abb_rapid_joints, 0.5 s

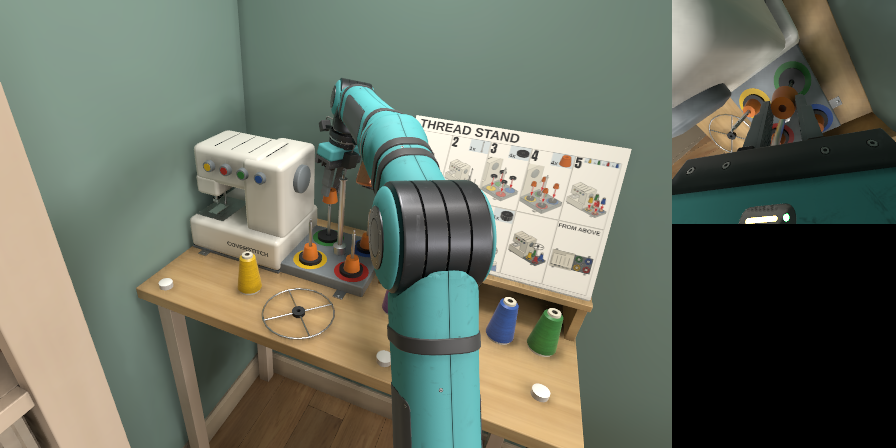R joints 60 26 68 10 84 140, 527 -730 171, 16 6 -98, -35 -93 -11, 29. Base. Camera 164 133 632, 32 -80 -51, -92 -39 4
MoveAbsJ [60.0,26.4,67.9,9.9,83.8,140.1], vmax, fine, tool0;
g_MoveTo 29.3;
Set_base [0.0,0.0,0.0];

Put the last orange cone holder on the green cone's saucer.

MoveAbsJ [59.9,26.8,73.9,10.1,77.4,139.0], vmax, fine, tool0;
g_MoveTo 24.9;
Set_base [0.2,0.1,0.0];
